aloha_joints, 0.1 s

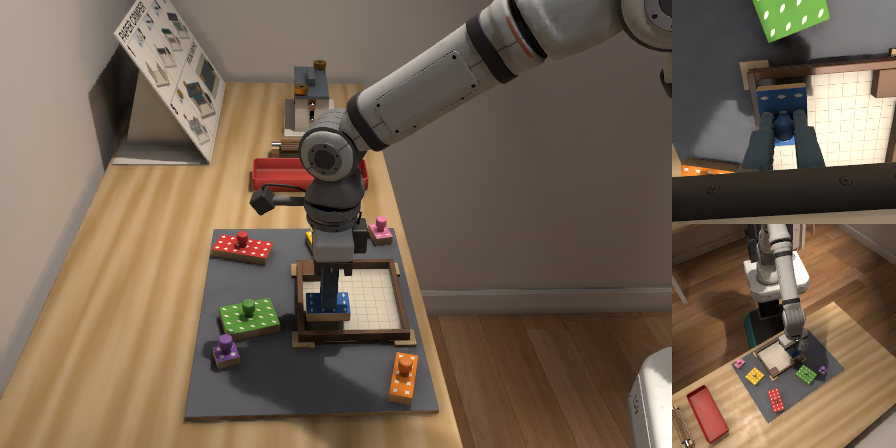R joints 3 30 101 0 49 -22, 594 -26 71, 0 0 -100, 33 -94 0, 16. Torso joints 430. Camera 428 635 639, 20 -81 -55, -96 -26 4
[0.050, 0.517, 1.771, 0.003, 0.852, -0.385, 0.15, 0.430]

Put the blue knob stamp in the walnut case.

[0.049, 0.525, 1.777, 0.003, 0.838, -0.383, 0.00, 0.430]
